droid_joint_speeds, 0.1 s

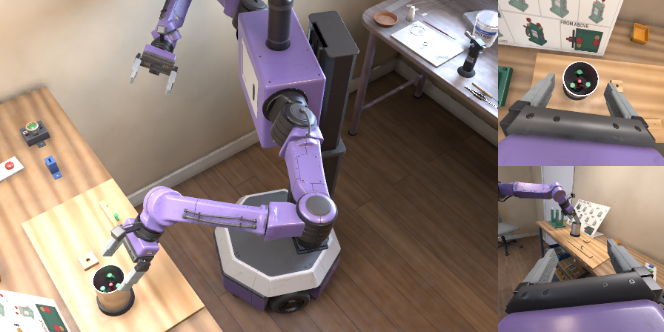R joints 110 73 68 140 40 -5 33, 413 -28 1109, 35 94 -7, 89 -30 35, 94. L joints 110 89 77 107 46 74 20, 562 500 1024, 64 20 -75, 30 -95 1, 94. Torso joints 720. Base. Camera 420 1201 2181, -15 -62 -77, -97 22 1

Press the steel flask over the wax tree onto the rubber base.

[0.00, -0.01, 0.00, -0.01, 0.00, 0.00, 0.00, 0.00, 0.18, 0.22, 0.17, 0.32, -0.06, 0.46, -0.20, 0.00, 0.000, 0.000, 0.000, 0.00]
